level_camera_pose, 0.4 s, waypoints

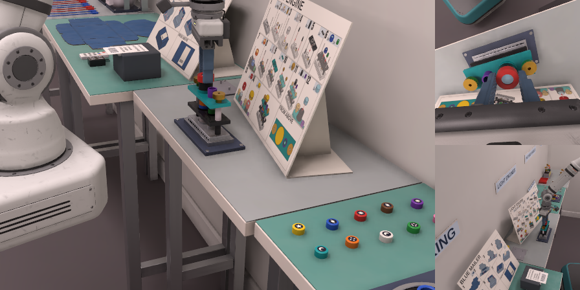R -16 345 1088, 0 100 1, -19 -1 98, 35. Base. Camera 481, 1 42 91, 100 -2 0
R496586522500600501481499598035 B500500500

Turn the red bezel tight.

R496586522500600501554499584026
